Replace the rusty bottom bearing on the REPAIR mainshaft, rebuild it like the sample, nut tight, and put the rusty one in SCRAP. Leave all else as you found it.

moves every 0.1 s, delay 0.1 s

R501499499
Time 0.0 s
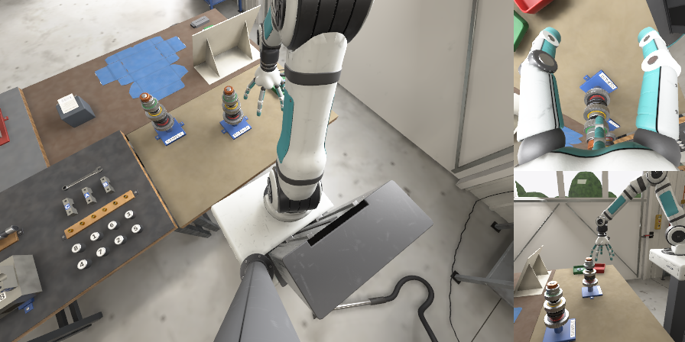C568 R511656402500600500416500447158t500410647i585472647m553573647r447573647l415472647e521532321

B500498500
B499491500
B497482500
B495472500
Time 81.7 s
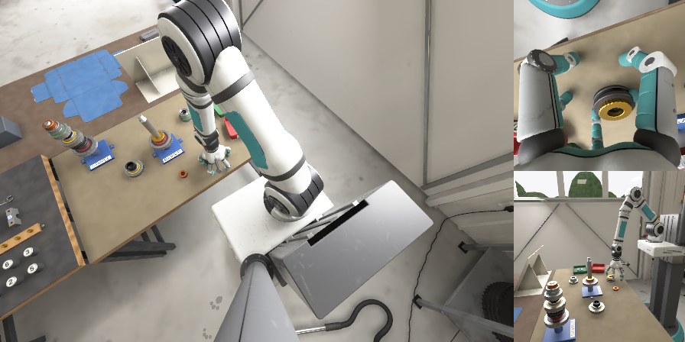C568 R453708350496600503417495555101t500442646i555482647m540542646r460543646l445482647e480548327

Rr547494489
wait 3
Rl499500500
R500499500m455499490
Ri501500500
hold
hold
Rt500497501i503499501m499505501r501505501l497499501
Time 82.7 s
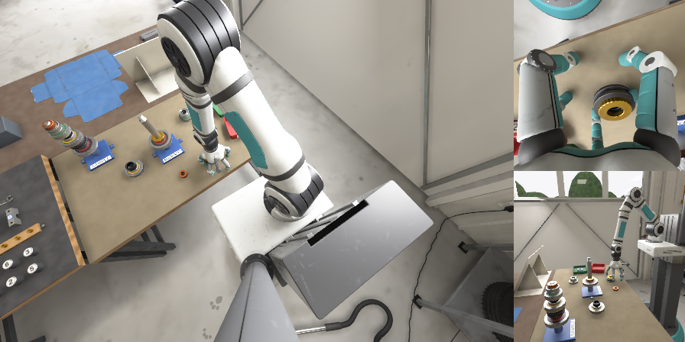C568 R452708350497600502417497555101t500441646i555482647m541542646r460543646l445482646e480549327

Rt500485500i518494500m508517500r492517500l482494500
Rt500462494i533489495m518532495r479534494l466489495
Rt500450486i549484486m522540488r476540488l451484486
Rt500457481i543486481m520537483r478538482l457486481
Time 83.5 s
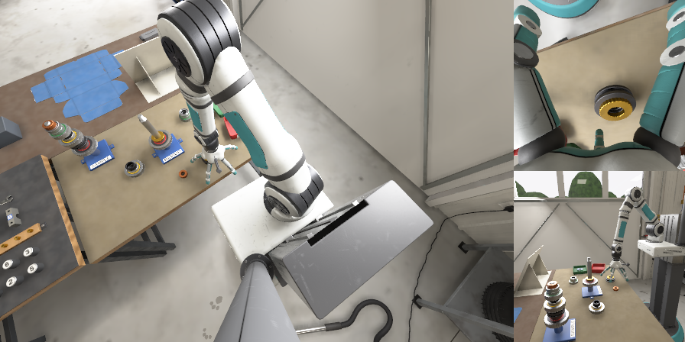C568 R452708350496600503417495555158t500387632i610464630m568594630r432594630l390464630e480549327

Rt500497497
Rt500499498
R501496500t500500499
R501491500
R501481499t500503503i496501503m498497503r502496503l504501503
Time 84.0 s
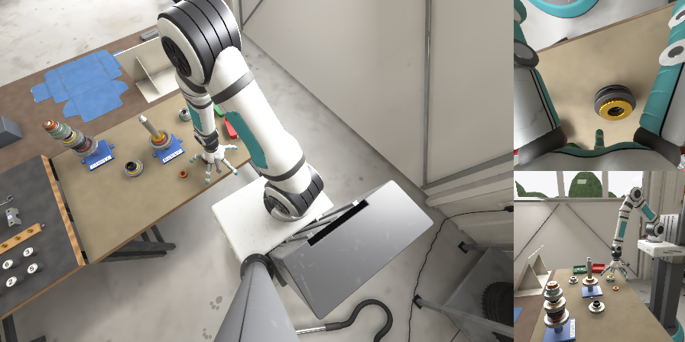C568 R452707350496600503417495555158t500383627i613463628m569595629r432594630l390464630e480548326

R501469499t500506506i492503505m495493505r505493505l508503505
R498464499t500510508i489504507m493491507r506491507l511504507
R493467500500501500500t500507506i489504507m494491507r503496503l505502503
R483476500500502500500t500507505i496501503m498497503r503496503l504501503
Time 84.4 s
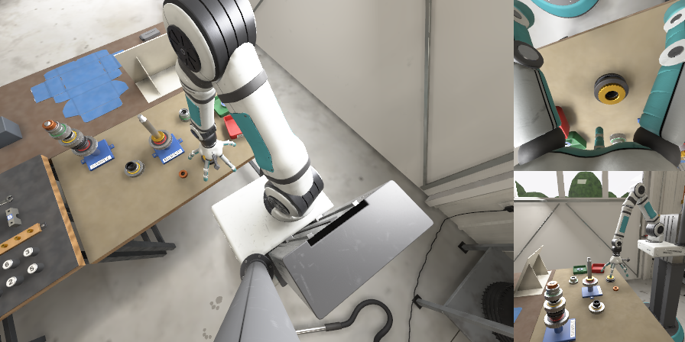C568 R452696350495600503417495555158t500389632i606466633m565589634r436589634l396466634e487541320

R473485499500502500500i496501503m498497502r502497502l502501502
R464493498500502500500t500504502i496501502m496494504r505493505l507502504
R458499499500503500500t500500501i498501501m499499501r501499501l502500501
R456502499500504500500t500502501i494502503m496495503r503496502l506502503
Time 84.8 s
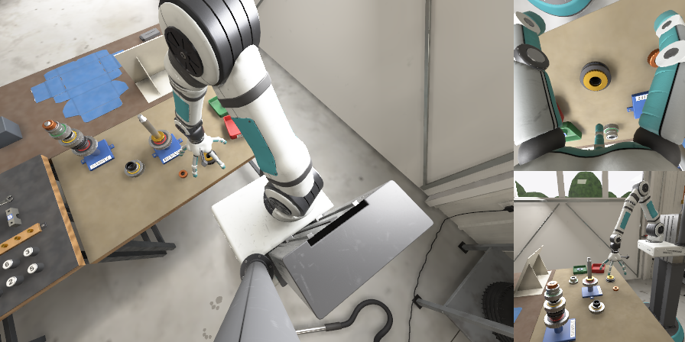C568 R440689350496600503419495558158t500396637i600468637m561584638r439584637l401468638e486540316

R456502499500504501500t500499500i501500500m501502499r499502499l498499499
R456503502500503501500
R456505506500502501500t500499500
R460506511
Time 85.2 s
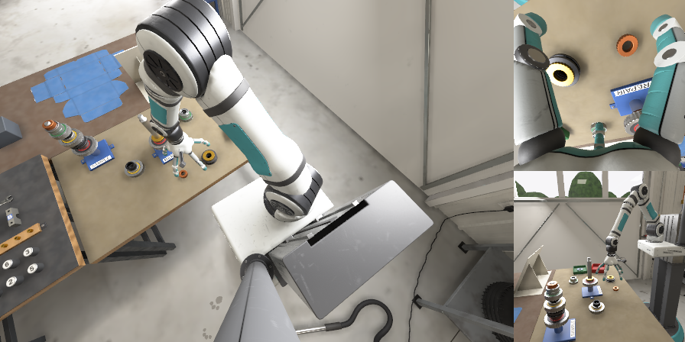C568 R421690350496600504422495562158t500396638i598468638m560583639r440583638l403468639e476546316

R467506516500501501500
R476505516
R484503513
R489501509
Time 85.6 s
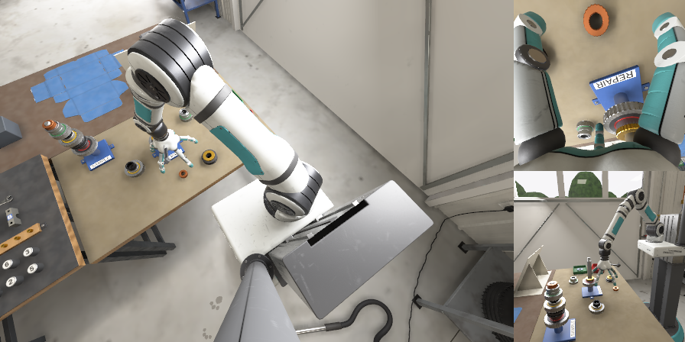C568 R406693356496600503423495563158t500396638i599468638m561584638r439584638l401468638e468555320

R492500507
R495499505
R498499503
R501499501500500500500
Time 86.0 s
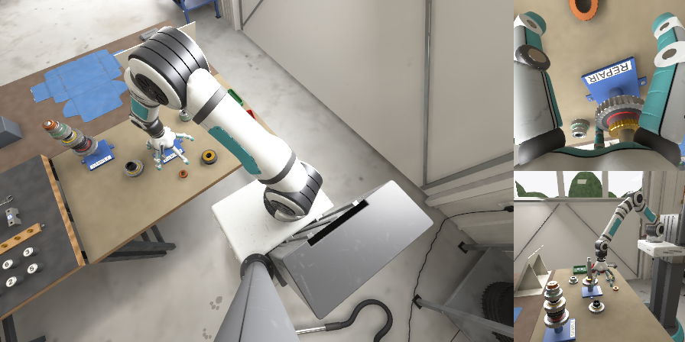C568 R401694359496600503423494563158t500396638i599468638m561584638r439584638l401468638e466558321

hold
hold
hold
R500495500t500505503i497501502m498498502r501498502l502501502
R499491501t500508505i494502504m496495504r503495504l505502504
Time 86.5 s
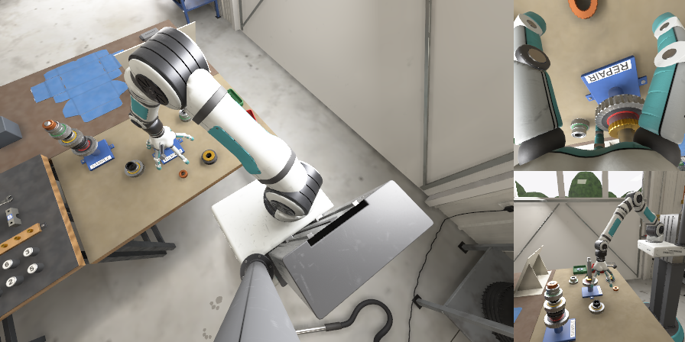C568 R401694359496600503423495563158t500396638i599468638m561584638r439584638l401468638e466558322

R499492501t500511507i491503506m494492506r505493506l508503506
Rt500511507i489503507m494491507r506491507l510503507
Rt500510504i489503506m493490505r501500500l511504506
Rt500509502i489503504m501501500r500501499l512504504
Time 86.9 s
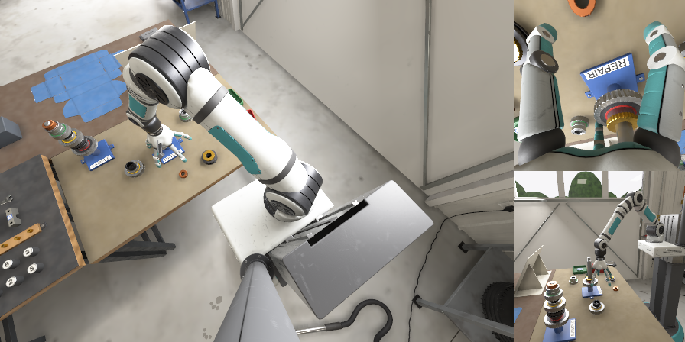C568 R400692360496600504423494563158t500408646i590471644m557577644r441579643l409470644e466557321

Rt500507500i491503502m501502498l507502502
Rt500503500i497501500l504501500
Rt500501500i497501500m500502499l503501500
R501499500t500499500i501500500m498499501r502499501l501500500
Rt500495499i493503502m494493504r506493504l506502502
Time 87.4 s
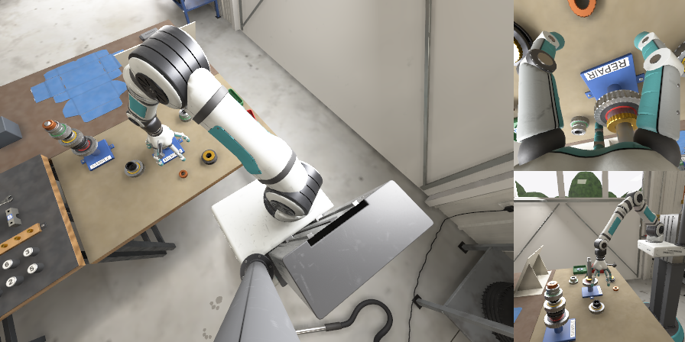C568 R400692360496600503423495563158t500416647i580474647m558578642r441580641l418473647e466557321

Rt500502502i484505504m489485507r511486507l515505504
Rt500510503i474509504m483478508r517478509l525508505
Rt500512503i477507502m483479507r517480508l523508503
Rt500509502i484505501r517483507
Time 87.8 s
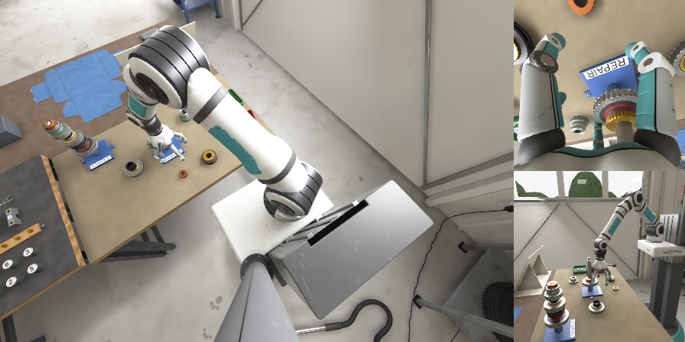C568 R400691360495600504423494563158t500420649i562480651m555569646r443571645l436479651e466557321

hold
Ri497501500m484487505l503501500
Rt500492497i527491496m495500500r507498501l475492495
Rm494500500r508498501
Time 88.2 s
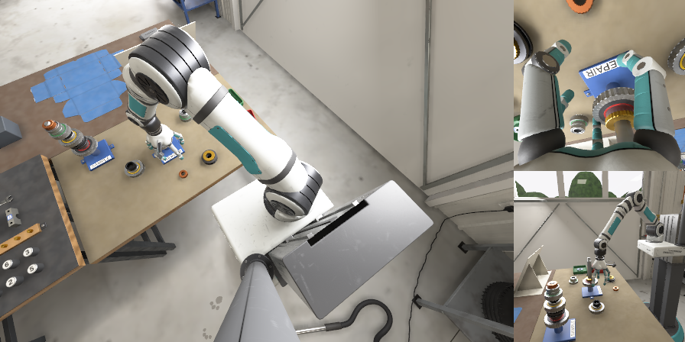C568 R400691360495600504423494564149t500426650i552483651m555565647r443567646l446483651e466557321

Rm493500500r510497501
Rt500496498i510497497m491498501r511496502
Rt500498499m489497501r513495502
Rt500499500m488497502r514495503
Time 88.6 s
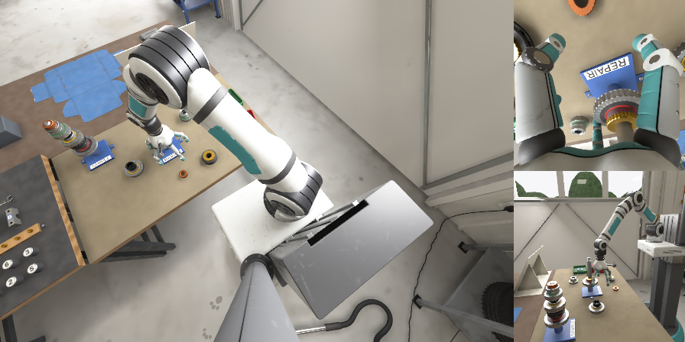C568 R400692360496600504423494564158t500417647i578474647m556568644r443569644l422475647e466557321

Rm487497503r515494504
Rt500501500m486496503r516494504
Rm485496504r518493505
Rm483495504r519493505
Rm482495504r520492505
Rm481494504r521492505
Rm480494505r523491505
Rm479494505r524491505
Rm478493505r525490505
Rm477493504r526490505
R502500499m476493504r527490505
R501500500501500501500m475492504r528489505
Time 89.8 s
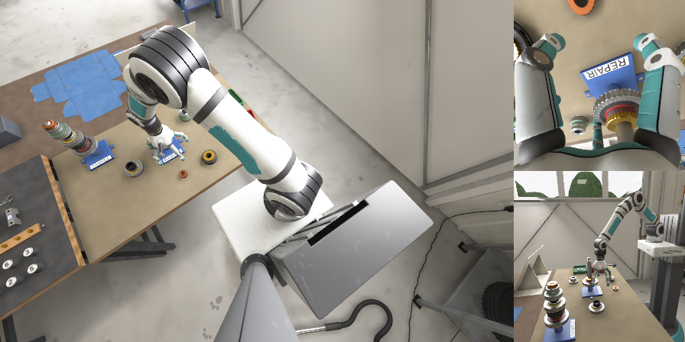C568 R400692360496600504423494563156t500417647i579474647m555568645r444568645l421475646e466557321

R500501501m474492504r529489505
R498500501501500502500m473492504r530489505
R498498502501500502500m472493504r531489505
R498494502501500501500m472493504
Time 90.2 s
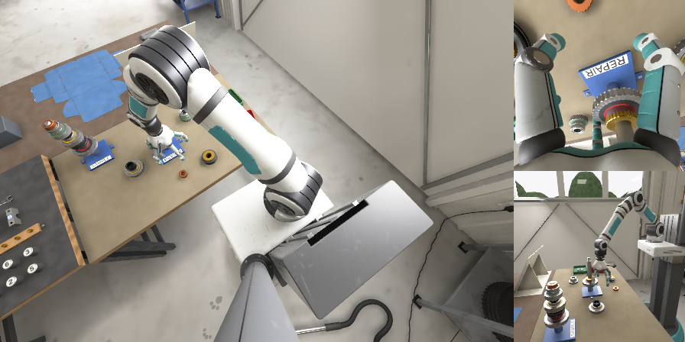C568 R399692361494600505423492563154t500417647i579474647m555565646r445566645l421475646e466557321

R499488501501500501500m471495503r532491504
R500481500m469496503r533493503
R500472500r534495502
R501466500m467497502r534497502
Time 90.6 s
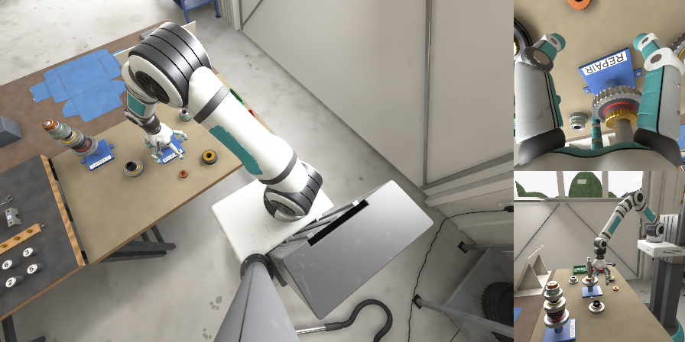C568 R400689361494600505423492564150t500417647i579474647m555563646r445561647l421475646e468556320

R501463499r535498501
R501460499m465498502r536498501
R501459500r536499501
R501459500m464499501r537499500
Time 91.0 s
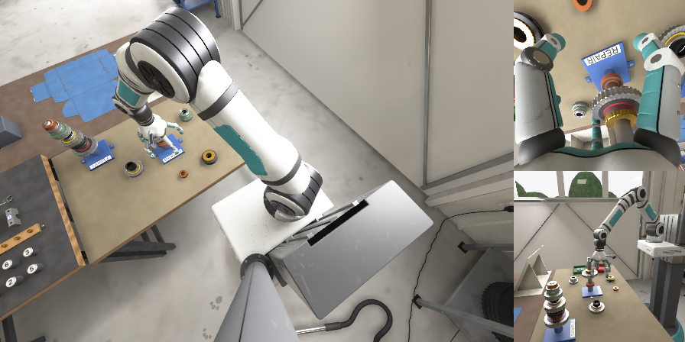C568 R399674361494600505423492564151t500417647i579474647m555564646r445562647l421475646e473550317

R501459500m463499501r538500500
R501460500m462499501r539501500
R501465500502500503500m461500500r540501499
R501471500m460500500r541502499
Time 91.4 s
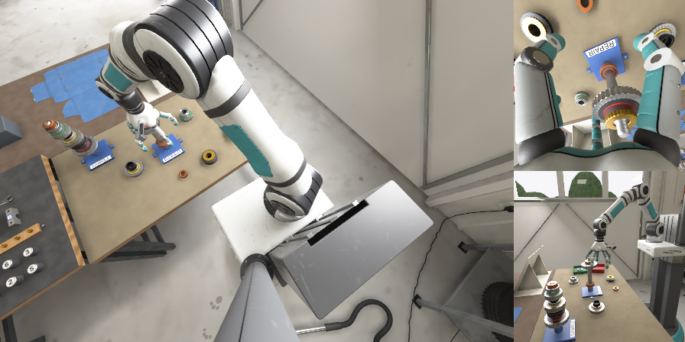C568 R399660361494600505423492564151t500417647i579474647m555564646r445562647l421475646e479544314

R501478500m459501500r541503499
R501485499m458501499
R501491499
Rr542503499
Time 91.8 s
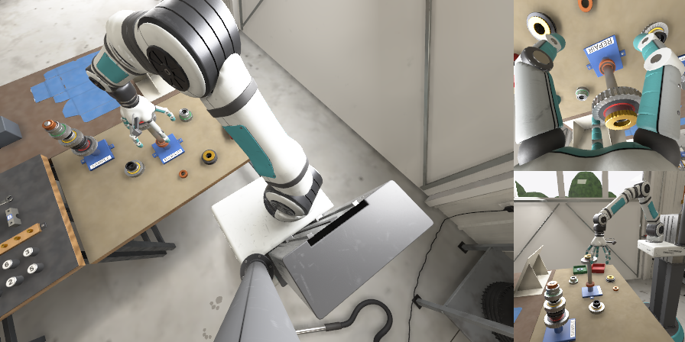C568 R399652361494600505423492564151t500417647i579474647m555563646r445563646l421475646e481541312

hold
hold
Rr542502499
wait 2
R502492500503500503500
R502489500504500505500
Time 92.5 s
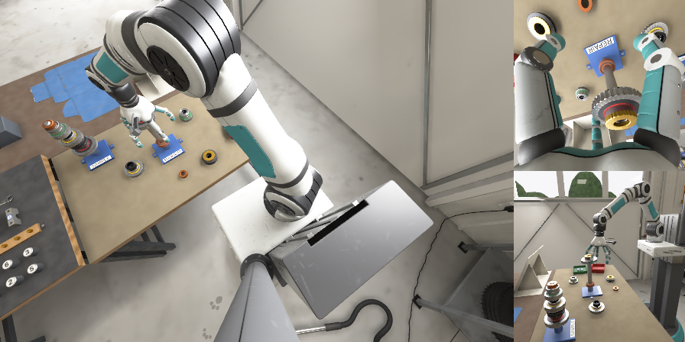C568 R399652361494600505423492564151t500417647i579474647m555563646r445563646l421475646e481541312

R502483499504500506500
R502479499504500505500
R501474499r543502500
R501474498
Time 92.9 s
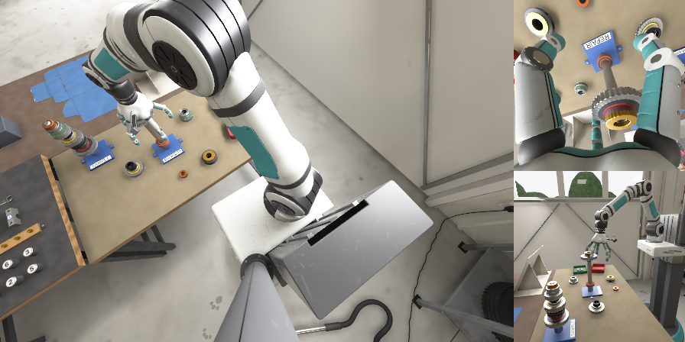C568 R399647361490599509424486563151t500417647i579474647m555563646r445563646l421475646e485539310

R501477495
R501483491
R501489483r543501500
R500492477
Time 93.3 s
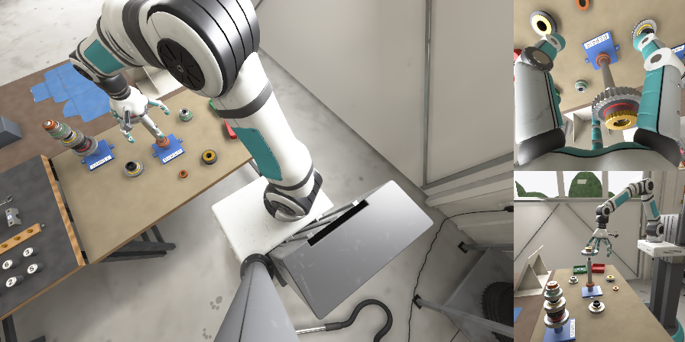C568 R399640359490599509424486563151t500417647i579474647m555563646r445563646l421475646e488537308

R500494469
R499495463m458502500
R499496458
R500497454
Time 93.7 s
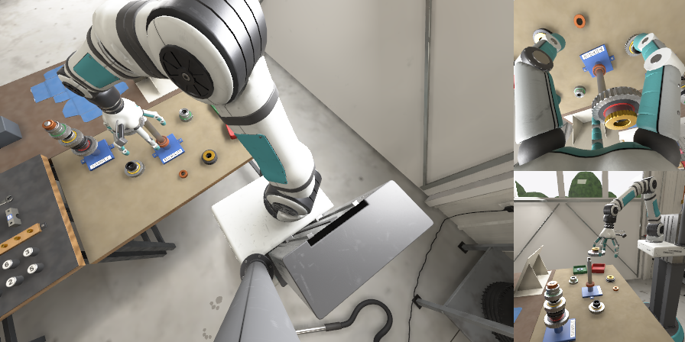C568 R398640344490599509424486563151t500417647i579474647m555563646r445563646l421475646e490534303

R500499452
R499503453
R499508455
R499514457
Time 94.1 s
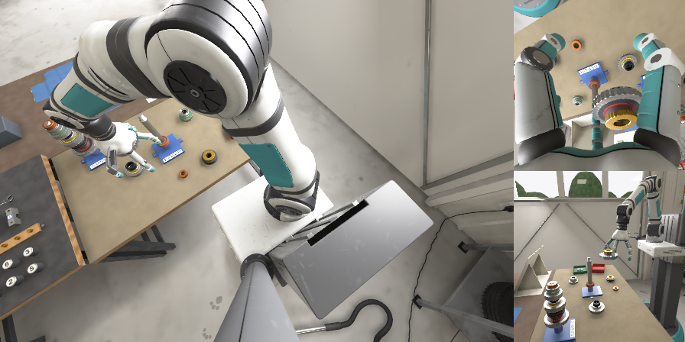C568 R397642324490599509424486563151t500417647i579474647m555563646r445563646l421475646e492532297

R500519462
R500523466
R500529472
R500533477
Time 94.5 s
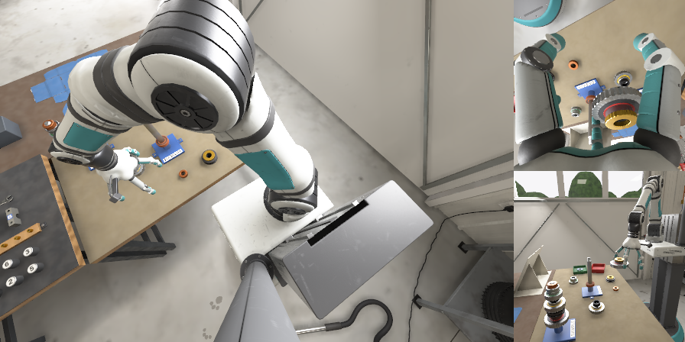C568 R396653308490599509424486563151t500417647i579474647m555563646r445562646l421475646e488534292

R501538482m457501500
R501540487m457501499
R501542492
R502542496
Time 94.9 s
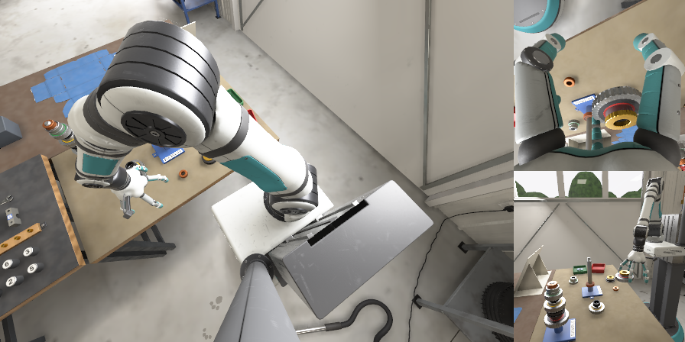C568 R396672301490599509424486563151t500417647i579474647m555563646r445562646l421475646e478539291

R502542499m457501499
R502542500
R502539500
R501534500
